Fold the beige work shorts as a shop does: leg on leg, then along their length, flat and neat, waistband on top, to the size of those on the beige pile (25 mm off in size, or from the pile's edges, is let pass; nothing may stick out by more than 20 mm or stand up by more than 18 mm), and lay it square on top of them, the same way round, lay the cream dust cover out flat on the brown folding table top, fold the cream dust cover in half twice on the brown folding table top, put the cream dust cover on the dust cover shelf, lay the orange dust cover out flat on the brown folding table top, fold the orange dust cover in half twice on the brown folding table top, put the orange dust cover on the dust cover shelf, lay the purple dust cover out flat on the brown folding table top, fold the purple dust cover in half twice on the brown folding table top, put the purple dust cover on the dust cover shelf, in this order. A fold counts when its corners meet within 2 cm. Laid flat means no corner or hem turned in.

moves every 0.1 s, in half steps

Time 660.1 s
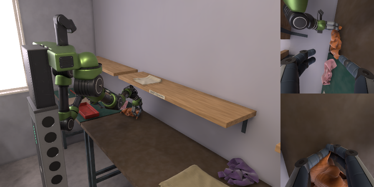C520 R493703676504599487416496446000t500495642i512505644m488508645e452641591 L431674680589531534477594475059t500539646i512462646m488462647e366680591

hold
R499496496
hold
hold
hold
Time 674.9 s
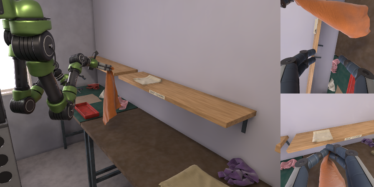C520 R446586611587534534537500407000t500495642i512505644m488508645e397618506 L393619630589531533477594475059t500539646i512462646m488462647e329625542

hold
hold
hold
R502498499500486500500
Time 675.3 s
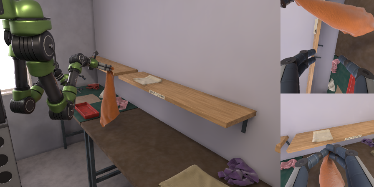C520 R446586611587534535537500407000t500495642i512505644m488508645e397618506 L393619630589531533477594475059t500539646i512462646m488462647e329625542

R504498502498472501500
R506500505500462503500
R507500507498456504500
R507500507497456502500
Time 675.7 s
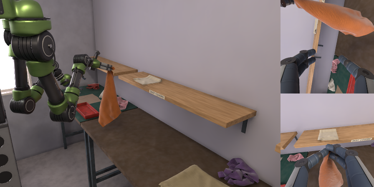C520 R447586613579536551554499416000t500495642i512505644m488508645e400619503 L393619630589531533477594475059t500539646i512462646m488462647e329625542

R506498508498454501500
R504498509498454501500
R504498509498454501500
R507498510498454501500
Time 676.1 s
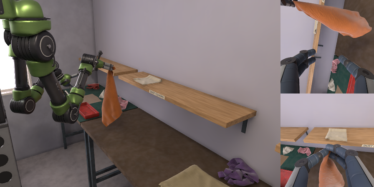C520 R447586615564537568573498432000t500495642i512505644m488508645e404619501 L393619630589531533477594475059t500539646i512462646m488462647e329625542

R507498510498454501500
R509498509497456502500
R507498510497456502500
R507498510498456504500
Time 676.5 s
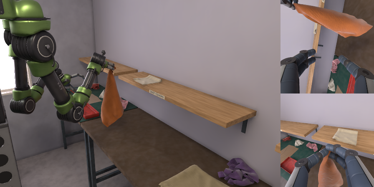C520 R448586617546539580587498451000t500495642i512505644m488507645e409618502 L393619630589531533477594475059t500539646i512462646m488462647e329625542

R507498510498454504500
R507498510498454504500
R508500511497454502500
R508498511498454501500
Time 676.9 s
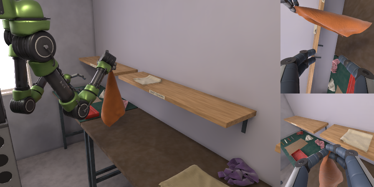C520 R449587620524541588597499474000t500495642i512505644m488507645e416615505 L393619630589531533477594475059t500539646i512462646m488462647e329625542

R508498511498454501500
R508498511498454501500
R507502507497458502500
R512514486496468501500
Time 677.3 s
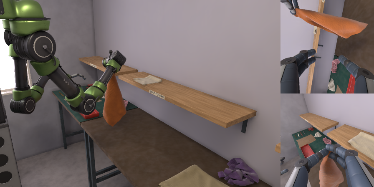C520 R450587622502542591600500498000t500495642i512505644m488507645e424610510 L393619630589531533477594475059t500539646i512462646m488462647e329625542

R515530462494482502500
R516544444493492500500
R517550435493498500500 L500498497499498498500
R518552433492500499500 L511504505492490496500
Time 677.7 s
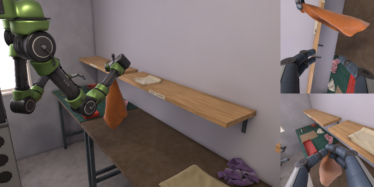C520 R452594614497545589600500503000t500495642i512505644m488507645e425611507 L394619630589530534478594475059t500539646i512462646m488462647e329625541

R518552433492500499500 L522510514481482491500
R518554433491500501500 L531516519475476489500
R518556433491500501500 L535520521471472487500
R518562433491502501500 L534522520469470488500
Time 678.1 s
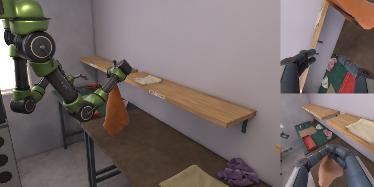C520 R455603604497549587600500503000t500495642i512505644m488507645e424615500 L398622634586530541487591460059t500539646i512462646m488462647e328625543

R518572433492502499500 L535524517469470488500
R518578433492504499500 L534526513467470489500
R518580433492504499500 L533528511467472489500
R516582434490506500500 L533530508466472490500
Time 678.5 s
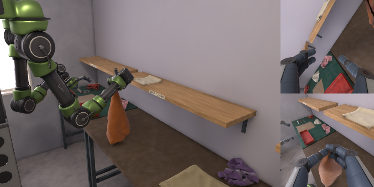C520 R458615593499553585600500501000t500495642i512505644m488507645e420619492 L404626637581533549500583444059t500539646i512462646m488462647e328625545

R516584434490506500500 L532532507467472492500
R516584434490506500500 L532534504465472493500
R518582433491506501500 L532534499465474493500
R516582434491506501500 L530534498465474493500
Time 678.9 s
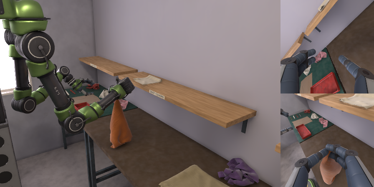C520 R461628583502557582600500498000t500495642i512505644m488507645e416622485 L409632638574540554513570430059t500539646i512462646m488462647e327626547

R516584434490506500500 L528534494464474494500
R516584434 L529536492464474494500
R516584434492504499500 L528538487462474495500
R516582434490506500500 L528540484463474497500
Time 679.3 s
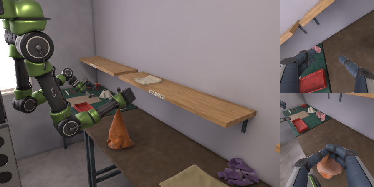C520 R464642573504560580600500495000t500495642i512505644m488507645e411624479 L413638637568549555525555420059t500539646i512462646m488462647e328626549

R516578434488506501500 L529540482463474497500
R515578432488506501500 L528540480463476497500
R517576431488506501500 L528540477462476498500
R515578432488506501500 L527540473462476498500
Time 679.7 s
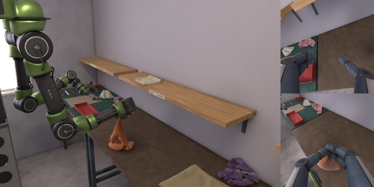C520 R467654562506565576600501492000t500495642i512505644m488507645e408625475 L418645634561559553537537415059t500539646i512462646m488462647e328626551

R515576432488506501500 L526540471463476500500
R515578432488506501500 L525540467461478501500
R515578432490506500500 L526538464461478501500
R515578432490506500500 L523538461462478503500
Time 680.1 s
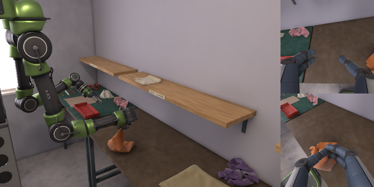C520 R470667552508569572599501489000t500495642i512505644m488507645e406625472 L422651629554570547548520415059t500539646i512462646m488462647e328626553

R515578432488504501500 L523538461461478504500
R513578433488504501500 L523538456461478504500
R515574435488504501500 L523534456462478503500
R509554451 L515526467472484503500
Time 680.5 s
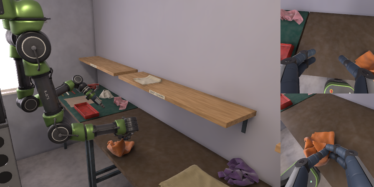C520 R472679542509573568599501487000t500495642i512505644m488507645e405626471 L426658622547580537558504419059t500539646i512462646m488462647e329626554

L508514480
R501512487497502500500
hold
hold
hold
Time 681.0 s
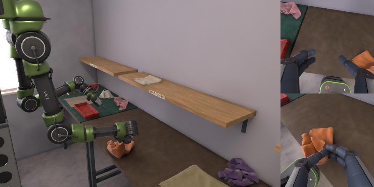C520 R473682539509574566599500486000t500495642i512505644m488507645e405626470 L426659620546582535560500420059t500539646i512462646m488462647e329626555

hold
hold
R498498501
L498500501
hold
R498498501
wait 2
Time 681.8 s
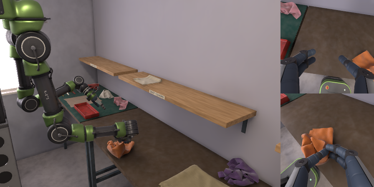C520 R473682540509574566599500486000t500495642i512505644m488507645e405626470 L426659621546582534560500420059t500539646i512462646m488462647e330626555

R516474498502508499500
R536452499506514498500
R552432497508520497500
R559424497510522497500
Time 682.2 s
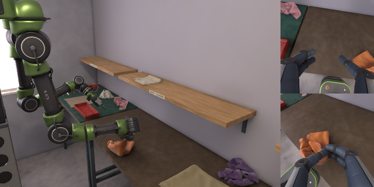C520 R479675540515572567598500479000t500495642i512505644m488507645e406626470 L426659621546582535560500420059t500539646i512462646m488462647e330626555

R560420498510524497500
R560420498510524497500
R560420498510524497500
R558424498509524496500
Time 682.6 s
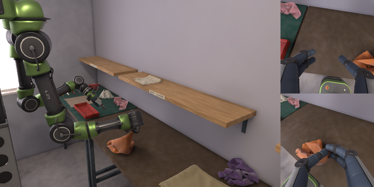C520 R489662539525569569594500466000t500495642i512505644m488507645e408625471 L426659621546582535560500420059t500539646i512462646m488462647e330626555

R542444499
R524466500504510499500
hold
R502494499
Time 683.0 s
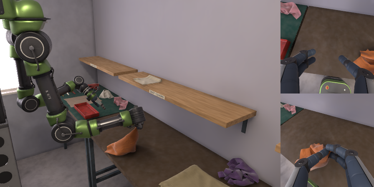C520 R493657540529567568592501461000t500495642i512505644m488507645e410625471 L426659621546582535560500420059t500539646i512462646m488462647e330626555

hold
hold
B500498500
B503489500
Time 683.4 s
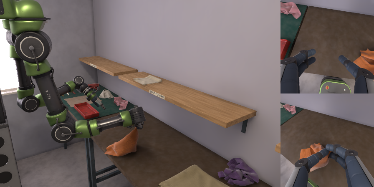C520 R493657539529567568592500461000t500495642i512505644m488507645e410625470 L427659620546582534560500420059t500539646i512462646m488462647e330626555

B506475500
B509461500
L509496489 B511451500
B513444500
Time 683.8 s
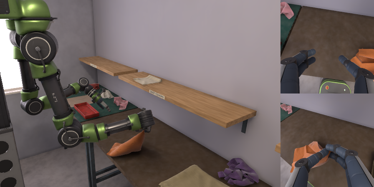C520 R506657527529567568592500460000t500495642i512505644m488507645e421625460 L440659608546582534560500420059t500539646i512462646m488462647e341626544

B514443501
B513446501
B511454500
R492496506499500498500 B508465500
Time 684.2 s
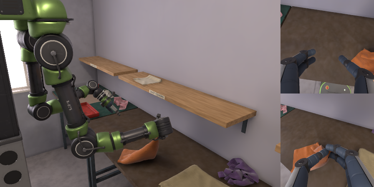C520 R524657511529567569592501461000t500495642i512505644m488507645e438625444 L457659592545582535560501420059t500539646i512462646m488462647e358626528

B505478500
hold
hold
hold
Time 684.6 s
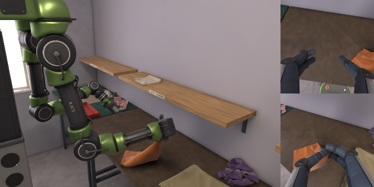C520 R525657509529567568592500461000t500495642i512505644m488507645e442625440 L458659590546582535560500420059t500539646i512462646m488462647e362626524

hold
hold
hold
hold
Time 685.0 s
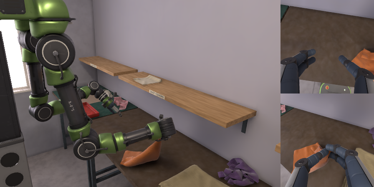C520 R526657509529567568592500461000t500495642i512505644m488507645e442625440 L459659590546582535560500420059t500539646i512462646m488462647e362626524

hold
hold
hold
hold
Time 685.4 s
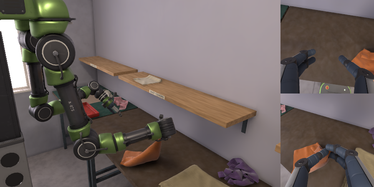C520 R525657509529567568592500461000t500495642i512505644m488507645e442625440 L458659590546582535560500420059t500539646i512462646m488462647e362626524

hold
R504510495498504501500 L514514472498500504500t500497500i500503500m500503500
R506518491497508502500 L530530446496500505500t500495500i500505500m500505500
R506526488495510504500 L542542425493500507500t500495500m500505500
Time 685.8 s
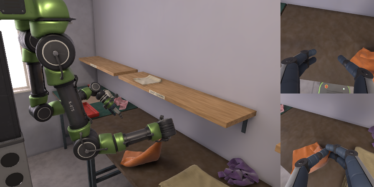C520 R526659508530568567591501459000t500495642i512505644m488507645e442625440 L461662586544583534560501420053t500535646i512465646m488465647e362626524

R508530487494512502500 L546546417493500507500t500495500i500505500m500505500
R508532487494512502500 L547548414491500509500t500495500i500505500m500505500
R509532489494512502500 L548550413493500510500t500496500i500505500m500505500
R508532487495512504500 L548550413493502510500t500496499i500502499m500503499
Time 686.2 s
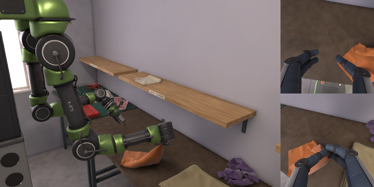C520 R528664507533570563588500453000t500495642i512505644m488507645e442625440 L469670572539587530560501420043t500530646i512470646m488471647e361626525

R509532486495512504500 L550550412493502507500t500489497i500508498m500508498
R509532486495512504500 L550548412493502507500t500497500i500502500m500502500
R509532486494512502500 L548546413493500507500t500502501i500500501m500499501
R508532487494512502500 L548546413491500509500
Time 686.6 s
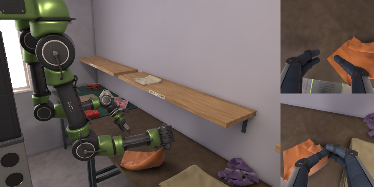C520 R530669504536573559585501447000t500495642i512505644m488507645e441625440 L477678559535590527560501420037t500527645i512473646m488473647e365626527

R508532487494512502500 L548546413491500509500
R508532487494512502500 L548546413491500509500
R508532487495512504500 L548546413491502509500
R508530487495512504500 L547548414491502509500
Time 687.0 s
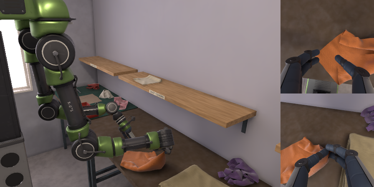C520 R531675502538575554581500442000t500495642i512505644m488507645e441625439 L485685545530592523560501420039t500529646i512472647m488472647e371626529

R508528487494512502500 L545546418493502507500
R506520491 L531534440495500506500
L516518464
hold
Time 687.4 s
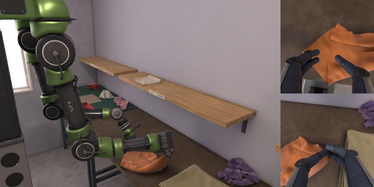C520 R533678501540576551579500438000t500495642i512505644m488507645e441625439 L490691536527594521560501420039t500529646i512472647m488472647e378625529

R497500500500502500500
hold
hold
hold
L511516492502502503500t500498500i500502500m500502500
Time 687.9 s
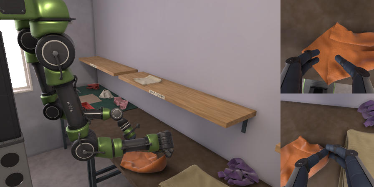C520 R533678501540576550578500438000t500495642i512505644m488507645e441625439 L489691536527594521560501420039t500529646i512472647m488472647e379625529

L523532481505502506500t500497499m500502499
L533544474506504508500t500489497i500508498m500508498
L536548471507504510500t500498500i500501500m500502500
L535550470507504510500t500491498i500507499m500507499
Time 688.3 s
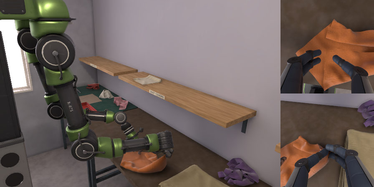C520 R533678501540576550578500438000t500495642i512505644m488507645e441625439 L494697533523594523558505419028t500522644i512477646m488477646e386624529

L533548471507504510500t500502502i500500501m500500501
L522540479t500495499i500504499m500504499
L512532486t500504502i500498501m500498501
L504526495t500503501
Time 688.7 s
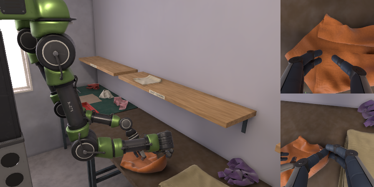C520 R533678501540576550578500438000t500495642i512505644m488507645e441625439 L498704529520595526557510418024t500520645i512479646m488479646e395622528

L499522498t500504501
L496520501
L498518501
hold
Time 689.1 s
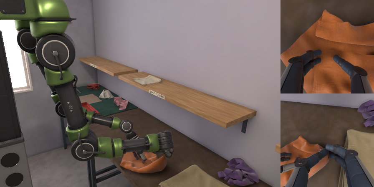C520 R533678501540576550578500438000t500495642i512505644m488507645e441625439 L498707529520595525557510418029t500523645i512477647m488477647e397621528

L498506501
L497506502
Lt500502501
Lt500503501
hold
Lt500498501i500504500m500504500
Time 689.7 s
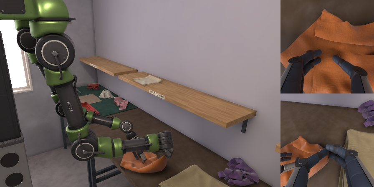C520 R533678501540576550578500438000t500495642i512505644m488507645e441625439 L499707528520595525557510418028t500522645i512477647m488477647e397621528

Lt500490501i500512500m500512500
Lt500498500i500503499m500503499
Lt500493498i500506498m500505498
Lt500491497i500507498m500508498
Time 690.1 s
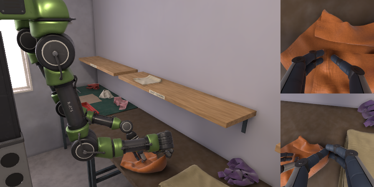C520 R533678501540576550578500438000t500495642i512505644m488507645e441625439 L499708529520595525557510418017t500518645i512484646m488483646e397621528

hold
hold
hold
Lt500498500i500502500m500505499
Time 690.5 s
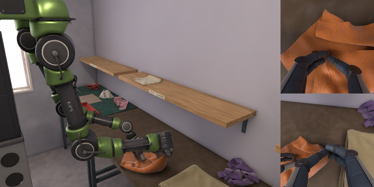C520 R532678501540576550578500438000t500495642i512505644m488507645e441625439 L498708529520595526557510418002t500509643i512491645m488487645e397621528

Lm500505499
hold
L497500500t500498499i500502499m500506499
L497498500
hold
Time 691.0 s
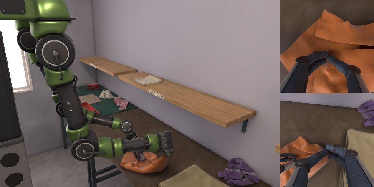C520 R533678501540576550578500438000t500495642i512505644m488507645e441625439 L498708529520595526557510418000t500507642i512493644m488492645e397621528

Lt500499500
Lt500500501m500501500
Lt500502502i500499501m500499501
Lt500503501i500498501
Lt500502501i500499501
hold
Lt500496499i500503500m500503500
Lt500492497i500506498m500505498
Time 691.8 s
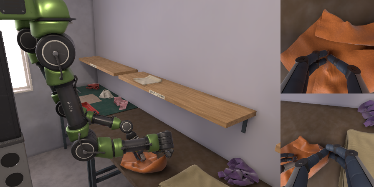C520 R533678501540576550578500438000t500495642i512505644m488507645e441625439 L498708529520595525557510418000t500509644i512492645m488492645e397621528

Li500506498m500506498
Lt500494497i500505498m500506498
L498490501i500505498
L497478502
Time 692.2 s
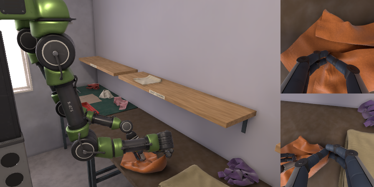C520 R533678501540576550578500438000t500495642i512505644m488507645e441625439 L498707529520595525557510418000t500506643i512494645m488493645e397621528

L497466502
L495460504
L495460504
L495462504
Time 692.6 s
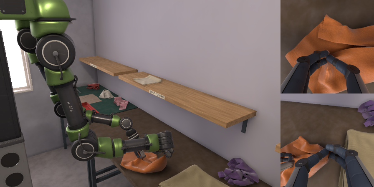C520 R533678501540576550578500438000t500495642i512505644m488507645e441625439 L498702529520595525557510418000t500506643i512494645m488494645e394622528

L497470502
hold
hold
L497496500
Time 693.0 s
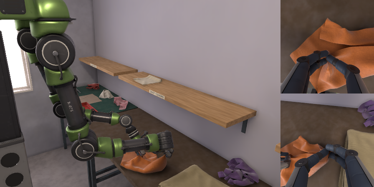C520 R533678501540576550578500438000t500495642i512505644m488507645e441625439 L498699530520595525557510418000t500506643i512494645m488494645e393622528

hold
hold
R487482507498504501500 L485470516501498494500
R478464511497508502500 L472442533501496492500
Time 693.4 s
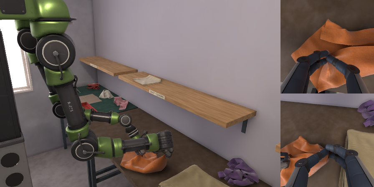C520 R532677501540577550578500437000t500495642i512505644m488507645e440625439 L497697531521594526557510418000t500506643i512494645m488494645e392623528

R467450516497512502500 L460420547502492489500
R464444519497514502500 L454410553502492486500t500493497i500506498m500506498
R461444518498516504500 L453406554502492486500t500490496i500508497m500508497
R462444520498516504500 L454406553504492485500t500488494i500509496m500510496
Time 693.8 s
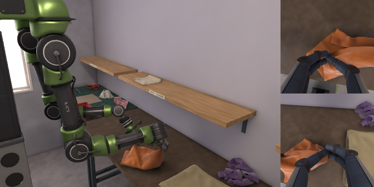C520 R527669504543578545573500431000t500495642i512505644m488507645e435626438 L491683539526593527561506421000t500506643i512495645m488494645e381625529

R462444520498516504500 L457406553504492485500t500485493i500511495m500512495
R464444521497516502500 L459408552502490486500t500483491i500513494m500514494
R465444520497514502500 L459408552502490486500t500482489i500515492m500516492
R464444519498514504500 L458408551502492486500t500482489i500515493
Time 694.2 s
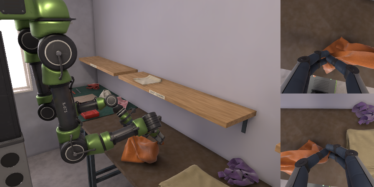C520 R522660507545580540567500425000t500495642i512505644m488507645e430626437 L485668547532590530565502424000t500505643i512496645m488494645e371626529

R461438514498516504500 L456408542505494489500
R453430507498518504500 L457408533506496491500
R450424502498520501500 L457408526505496494500
R448420500498520501500 L458408523505496494500
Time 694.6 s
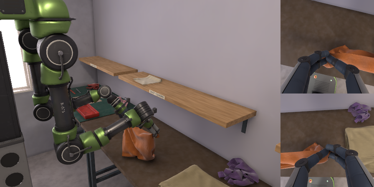C520 R515650508547581534559500419000t500495642i512505644m488507645e426626435 L478654552536587532567500425000t500505643i512496645m488494645e365626528

R448420500500522503500 L458406523506496495500t500484491i500512494m500514493
R448418500500522503500 L459406522506498495500t500483490i500513493m500515493
R448418500500522503500 L459406522506498495500t500484491i500512494m500514493
R450418502500520503500 L459408522506498495500t500483491i500513494m500515493
